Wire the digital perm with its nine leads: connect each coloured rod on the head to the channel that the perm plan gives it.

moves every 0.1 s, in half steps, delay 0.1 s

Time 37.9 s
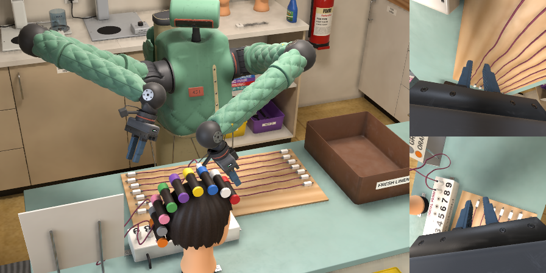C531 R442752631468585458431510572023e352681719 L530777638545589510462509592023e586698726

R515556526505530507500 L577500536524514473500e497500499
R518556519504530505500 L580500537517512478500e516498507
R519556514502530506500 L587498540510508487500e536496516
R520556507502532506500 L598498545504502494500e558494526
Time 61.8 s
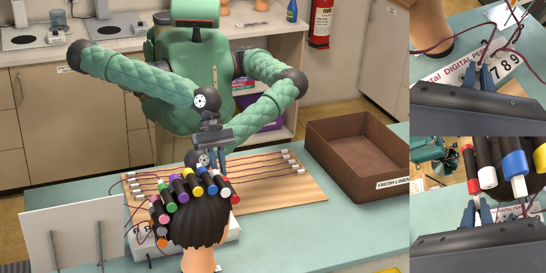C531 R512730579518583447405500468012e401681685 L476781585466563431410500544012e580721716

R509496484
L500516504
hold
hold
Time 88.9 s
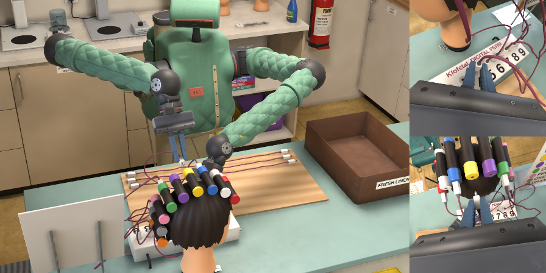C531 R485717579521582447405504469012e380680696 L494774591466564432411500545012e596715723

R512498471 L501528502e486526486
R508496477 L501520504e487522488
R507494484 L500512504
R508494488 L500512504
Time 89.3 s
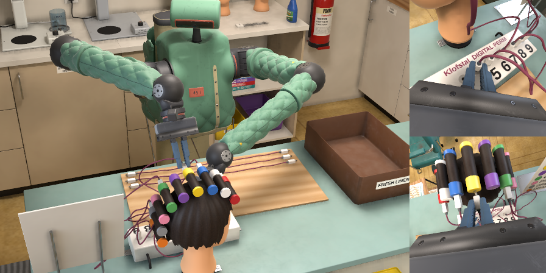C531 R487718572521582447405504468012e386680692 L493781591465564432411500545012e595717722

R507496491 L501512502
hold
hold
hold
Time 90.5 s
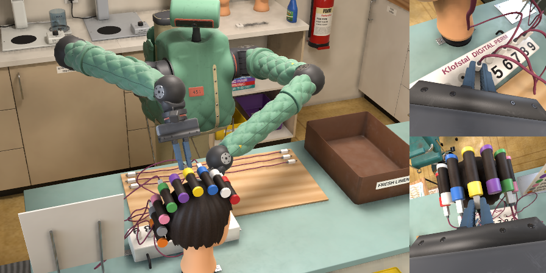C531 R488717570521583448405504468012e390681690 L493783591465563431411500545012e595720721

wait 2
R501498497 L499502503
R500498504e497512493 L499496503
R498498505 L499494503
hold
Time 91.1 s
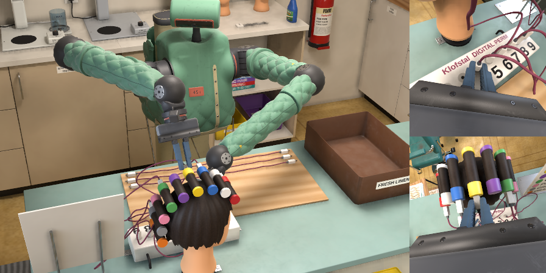C531 R488718570521582447405504468012e389681690 L493783591465564432411499545012e595720721

hold
R500498504500500500511 L501494502498500501511
hold
hold
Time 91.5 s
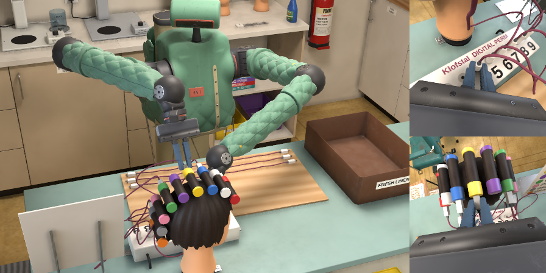C531 R488718570521582447405504468012e388681691 L493783591465565432411499545013e596719721

R500496506
R500486511 L505490513
R497472519 L514478529
R489462537 L522472545504502494500e518484512
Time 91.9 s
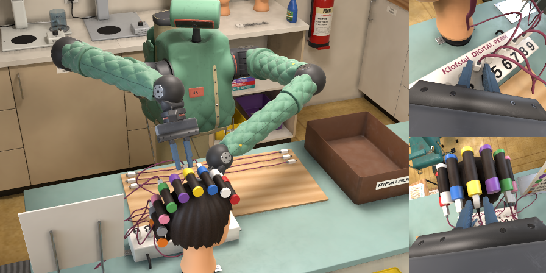C531 R487717570521582447405504468023e387681691 L494782592465564432411499545023e596719722

R479458556 L526474554513508484500e512478513
R466466570500506500500 L527478560519512477500
R458484577500518500500e462492528 L528488564522514474500
R459496581501526502500e465490531 L530494563523514471500
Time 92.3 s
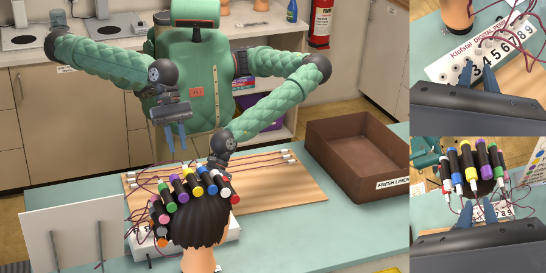C531 R481710583520582446404504472023e379678698 L500777604470574440414506551023e601711727

R457502582501532502500e470486533 L532496565525516471500
R456502584501534502500e473484535 L535496566526516472500
R456500584501534502500e476486531 L537496565526514472500
R456500584503534501500e478486531 L537496565524514473500
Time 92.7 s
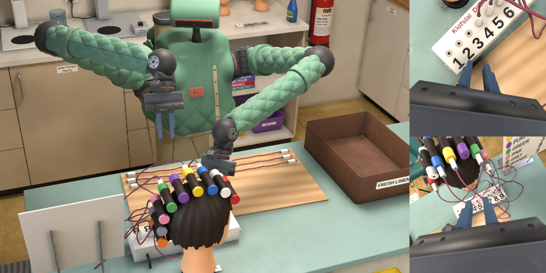C531 R472710600506582443400504495023e369674708 L507777617481588457422513562023e604705730

R454500583503534501500e480486532 L536496563524514473500
R456500584503534501500e484488530 L540498562525514471500
R455502585501536504500e483490528 L542498561525516471500
R455506585501536504500 L542498561526516472500
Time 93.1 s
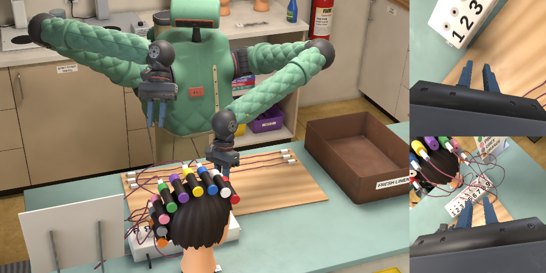C531 R462711618491582444402503520023e362671718 L515777630497597474433517572023e604699733

R457512586503536501500 L545498559525514471500
R459520586503536501500 L547498559525514471500e482486499
R459528581501534502500 L545498559523514471500e482484499
R463540575501534502500 L545500559523514471500e482488499
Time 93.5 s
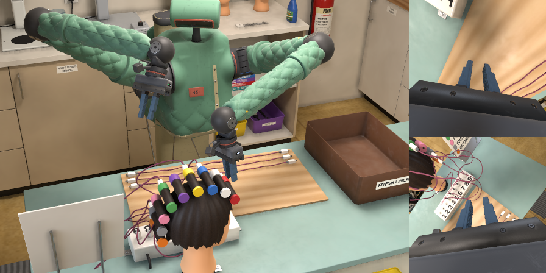C531 R453715636476582448411502545023e356669727 L525777642516598491445517582023e604694735

R468552571503536501500 L547500557525514471500e481490497
R473564562503536501500 L548500556526514472500e481492495
R480574551503536501500 L547498557526514472500e481488497
R487582542501536502500 L547500559525514471500e481490497
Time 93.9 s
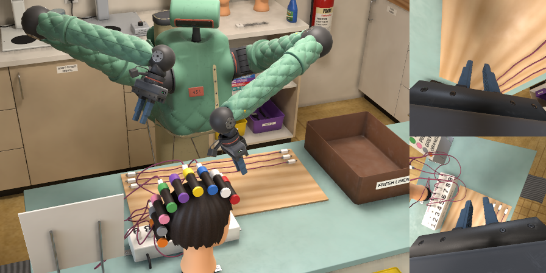C531 R446728650464582456425502566023e353669730 L535777654535593504457512590023e602689737

R491584532501534502500 L547500559525516471500e481490497
R494584524503534501500 L547498557524514473500e481492497
R497586520503534501500 L545498557523514471500e481492497
R500588517501534502500 L552500565519512477500e501490508
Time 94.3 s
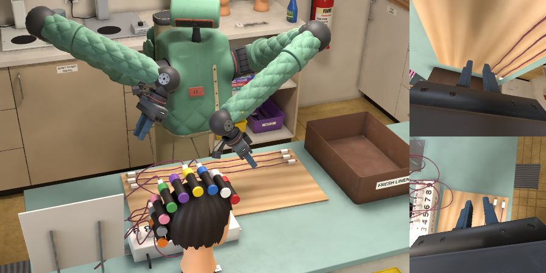C531 R444747655453582468445501583023e358668726 L545777666555582515469504595023e600685739

R502586516500534500500 L563498576e535486529
R502586516500534500500 L573500585503500497500e563488544
R504582516500530500500 L576506586e566494547
R501580513500522500500 L572514577e563502544
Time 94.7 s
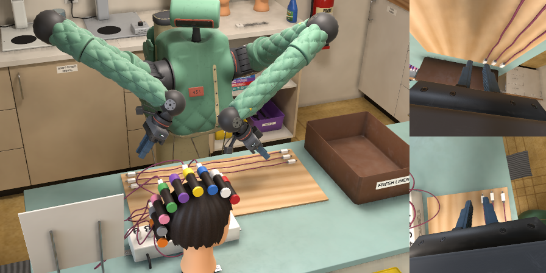C531 R444767658446582481467501595023e368668716 L559778682562577517473500596023e608680747

R499572509 L565520564e557510535
R500562506 L555526551e549516526
R501548504 L545528536e535520512
R501536504 L534526521e523520504
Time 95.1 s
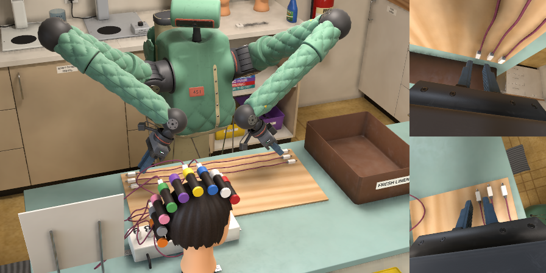C531 R444782660445582485474500597023e373672708 L572783694562577517473500596023e621680757

R501524504 L524520512
R499514503 L515512509
L504502505
hold
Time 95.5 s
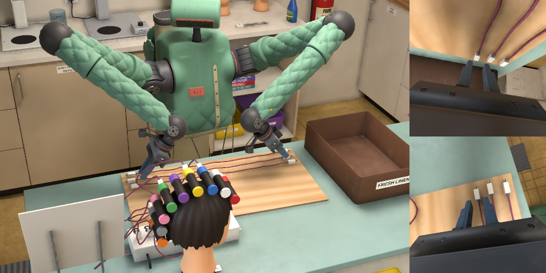C531 R444788660445582485474500596023e374674705 L577788697562577518473500596023e625682759

R501496504 L499498503
hold
hold
R490514497 L514516503
R480532493 L526532505
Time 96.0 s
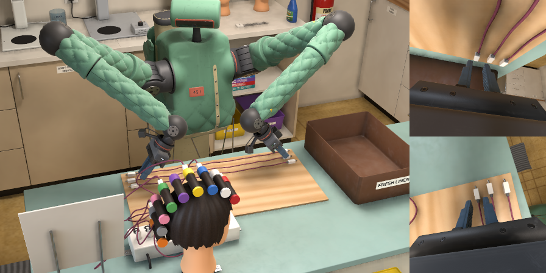C531 R444787660445582485474501596023e374674705 L577788697562577518473500596023e625682759

R477536492 L529536508
R478530494 L525528509
R484518498500500500500 L518520508
R492510501 L511510506e501510493
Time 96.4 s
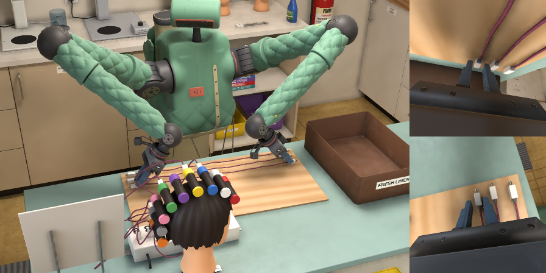C531 R440795658445582485474500596023e372678703 L582795697562577518473500596023e629686759

R496504501 L507504506
hold
hold
R501498502500500500477 L501500502500500500477
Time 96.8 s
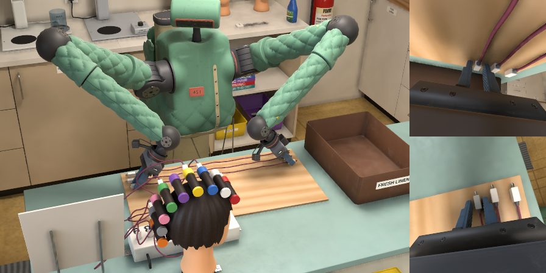C531 R438797658445582485474500597023e371679703 L583797698562577518473500596023e630686759

hold
hold
hold
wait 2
R506478504 L491482499
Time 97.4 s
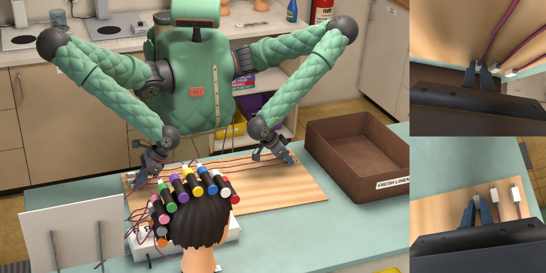C531 R439797657445582485474500597012e371679702 L583797698562576518473500596012e629686759

R513458506 L478462494
R519432510499496498500e500482515 L462442485
R520418513497490497500e488480524 L446434474
R518410512494480491500e468484539 L435438455
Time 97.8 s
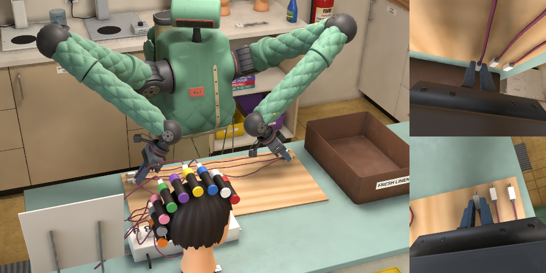C531 R441789658446582484473500596012e370676706 L579790696562577518473500596012e626683759

R511410511493472488500e447498550 L429454440499500503500
R501406504493468488500e427514555 L434470432491496510500
R491408499493468488500e423528555 L443482434482490520500
R488408496492466486500 L450486436478486526500
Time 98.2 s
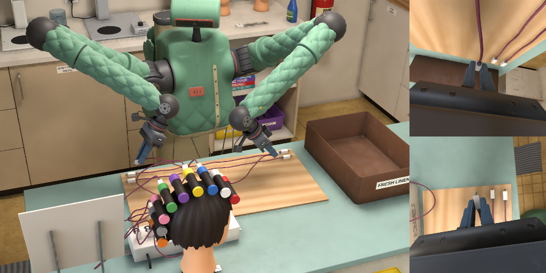C531 R443770660457585471455508589012e358675718 L564780684559579517471501596012e615681752

R484410493492466486500 L451486438476486527500e498526479
R481412486493468488500 L449486437475486529500e498524479
R483414479493468488500 L448486435475486529500e498526479
R488420466492466486500 L450486434474486528500e499530477
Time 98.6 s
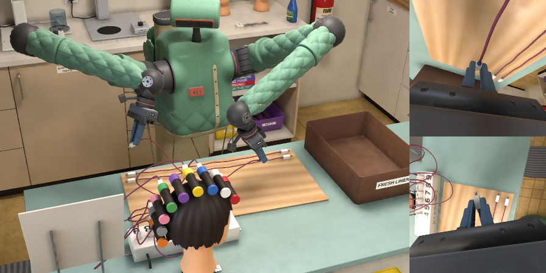C531 R440751657475587458436518574012e339687731 L552777669541591508460510591012e615685749

R496430452492466486500 L450486436476486527500e499532477
R506442439490468487500 L451486438477486529500e499532477
R514454432490468487500 L453488437475486529500e498532479
R518466426492466486500 L453488437475486529500e497532477
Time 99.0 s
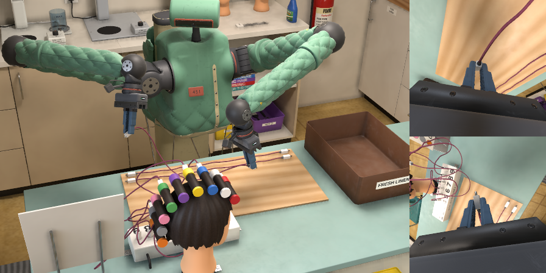C531 R438736647496586449422529555012e329699734 L541774655522598496448515584012e615689745

R520474425491466484500 L451486438474486528500e495532476
R521484425491468484500 L452484440474484528500e495532476
R523488424490468485500 L453488441475484529500e495534476
R526492420490466485500 L454488439475486529500e492534475
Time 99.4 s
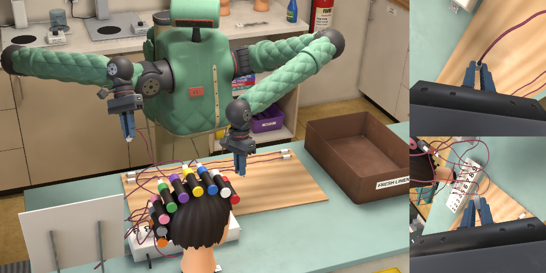C531 R442731630518582446414540533012e329706729 L530772641503598480436517575012e615694742

R527496422492466486500 L456490438474486528500
R527498422492466486500 L458492437474486528500
R526496425491468484500 L460492438476486527500e487538473
R525496428492470486500 L463494440476486527500e484536472
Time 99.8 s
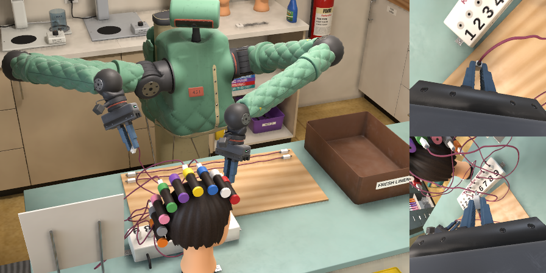C531 R447730612539577449414550508012e332708723 L519771627486592463425515564012e614699738

R522498433493472488500 L466496443477488524500e484536472
R526498436493472488500 L469496445479488523500e482536473
R524500441493476488500 L474498450481490523500e483536474
R523500443496480489500 L475498454480490521500
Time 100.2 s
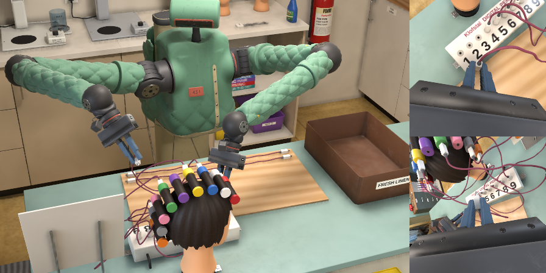C531 R451730598555570455418557489012e337709715 L512770615476583449418510556012e611704734

R522500448496484491500 L478498457482490520500
R526502453496490495500 L482498460483490517500
R528504456 L483500464486492514500
R526506464 L485498467489494511500
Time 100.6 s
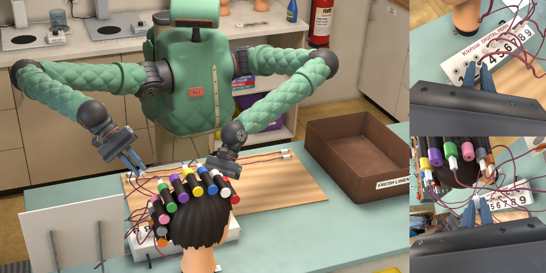C531 R456731585566565462425562476012e344708706 L507771604468572438413504549012e608708731

R523506471e540500460 L486498471493496509500e471528475
R517506478 L488498477496498506500
R511504485 L491498482
R507498495
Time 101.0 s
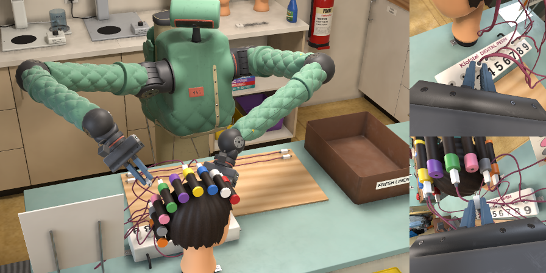C531 R461734576566565462425561475012e351707701 L503771596465565432411500545012e604711728

R505496502
L501496504
hold
hold
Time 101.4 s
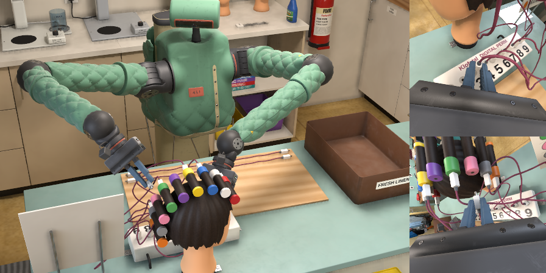C531 R462734575566564461425562475012e352706700 L502771595465564432411500545012e603712727

hold
L501496504
hold
hold
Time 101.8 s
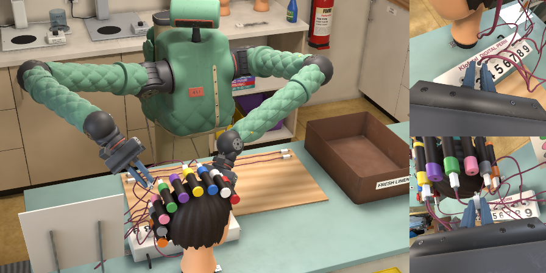C531 R462734575566565462425562475012e352706700 L502771594465565432411500545012e603712727

R506496489 L501510502
R510498472 L501526502
R514498466 L502532499
R511498470 L503528501e485524484
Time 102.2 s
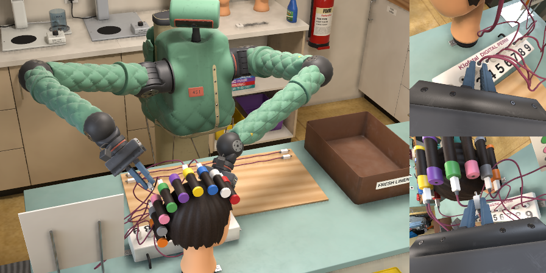C531 R463734572566565462425562475012e355706698 L502774594466565432411500545012e603714726

R510494477 L500524504e486524486
R507494480 L498518505
R507494484 L500514504
R506494489 L501510504
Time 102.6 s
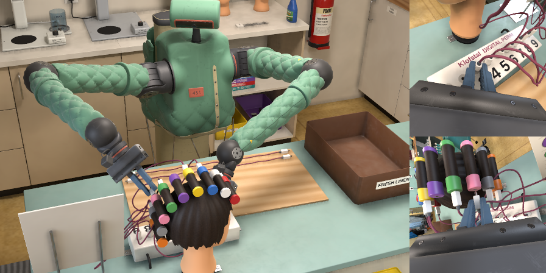C531 R465735565566565462425562475012e360705694 L502780594465564432411500545012e603716725

R504496494
R503496497
hold
hold
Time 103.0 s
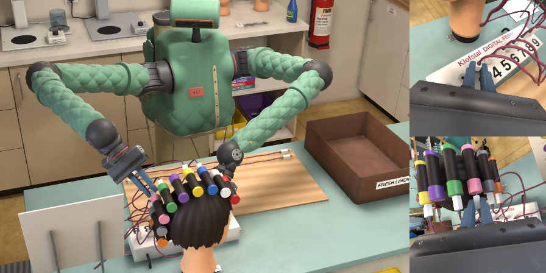C531 R466734564566565462425562475012e362705693 L502781594465564431411500545012e603717725

hold
R505496491 L501512502
R507496484 L501518502
R507496486 L501518502
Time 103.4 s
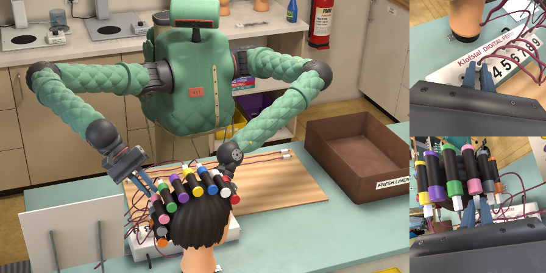C531 R466734563566565462425561475012e362705692 L502782594465564431411500545012e603717725

hold
hold
hold
hold
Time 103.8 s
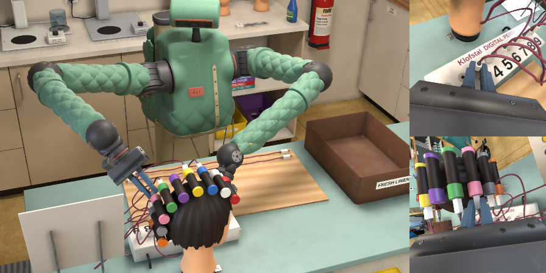C531 R466734562566565463425561475012e364705691 L502783594465564431411500545012e603718725

R502496499 L499500503
R500496504 L501494502
R500496506
hold
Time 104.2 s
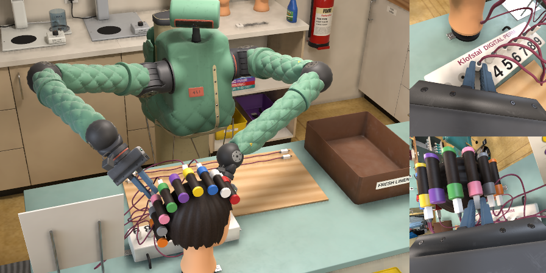C531 R466734562566565462425562475012e363705692 L502783594465565432411499545012e603718725

hold
R502496506500500500511 L501494504497500499511
hold
hold
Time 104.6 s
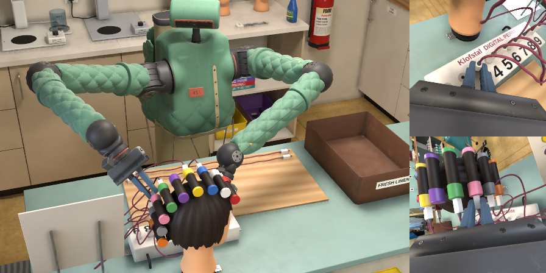C531 R466734562566564461425562475012e362705692 L502783594465565432411499545012e603718725

hold
R493488509 L504488511
R481478516 L512478525e506494504
R470468532 L519472542505502496500
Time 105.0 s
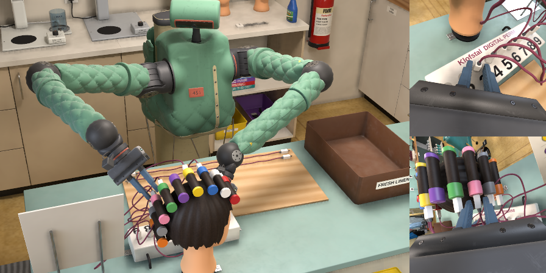C531 R466734563566564462425562475023e362704693 L502782595465564432411500545023e604717725

R461464552e465512521 L524474553514508486500
R462472571501506504500e457508532 L527482560521512477500
R465488579506518509500e459492542 L530488563523514471500
R471496583507526512500e465478547 L531494565523516471500
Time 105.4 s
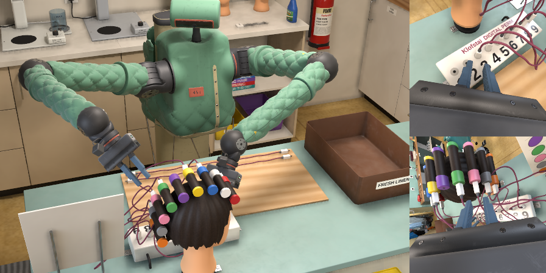C531 R458728573565565460424561477023e352705701 L507777604469573439413505549023e608709730

R473500584508530514500e471472546 L532494565524514473500
R473502584508532514500e476470546 L532496565526514472500
R473502582508532514500e481470544 L532496565526514472500
R471500583508532514500e486470540 L532496563524514473500
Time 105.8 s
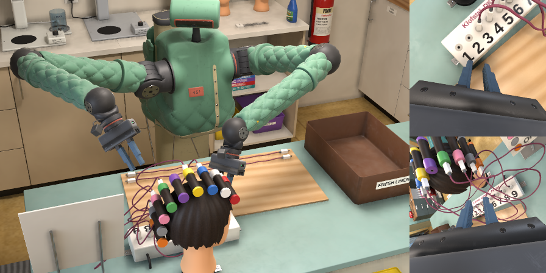C531 R452729590549572451416555497023e343700714 L514777618480587455421513560023e610703734

R472500585508532514500e489470537 L534496562523514471500
R472500585509532516500e493468535 L534496564525516471500
R472500585509532516500 L534498564526514472500
R472500585509532516500 L535498561526514472500
